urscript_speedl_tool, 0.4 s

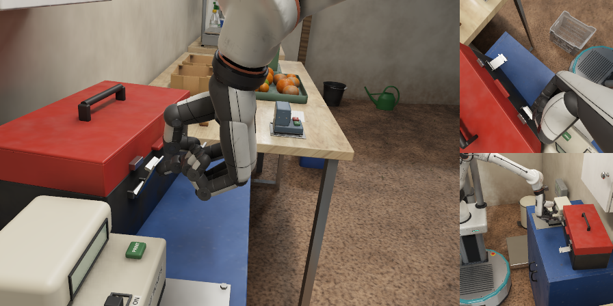R -76 255 529, -77 61 16, 63 73 26, 0, tips 30 62 114, 24 69 177, 9 62 106, -14 57 93, -31 55 85. Camera 396, 3 39 92, 100 -7 0

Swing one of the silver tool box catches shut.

speedl(in_tool([0.016, -0.021, -0.045, 0.00, 0.00, 0.00]), a=5)
rq_move(255)
set_thumb([0.000, 0.000, 0.000])
set_index([0.000, 0.000, 0.000])
set_middle([0.000, 0.000, 0.000])
set_ring([0.000, 0.000, 0.000])
set_little([0.000, 0.000, 0.000])
